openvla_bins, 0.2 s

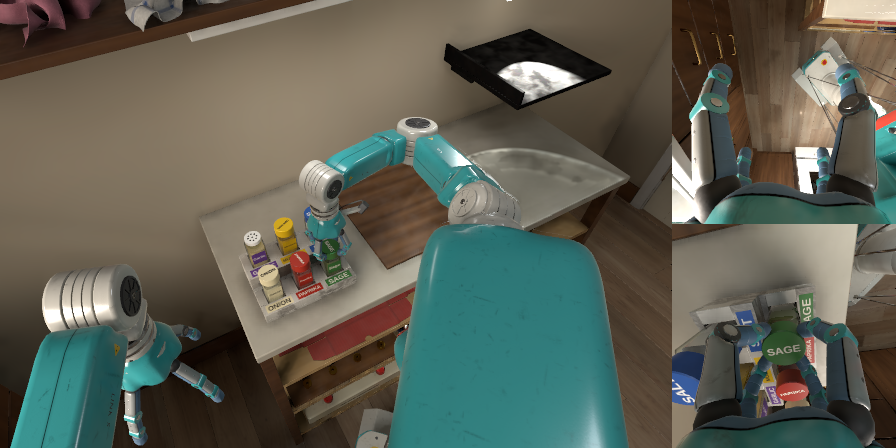R -16 55 1002, 6 65 75, -46 69 -56, 41, tips 0 -28 122, 27 0 122, 0 26 122, -27 0 122. L -230 218 585, 5 66 75, 27 -73 63, 126, tips 0 73 123, 73 0 123, 0 -73 123, -73 0 123. Base. Camera 1659, -5 -66 -75

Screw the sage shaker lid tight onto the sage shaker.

128 128 128 128 128 128 88 128 125 129 133 128 129 128 132 129 123 128 129 128 128 128 128 128 128 255 128 128 128 128 128 128 128 128 128 128 128 128 128 128 128
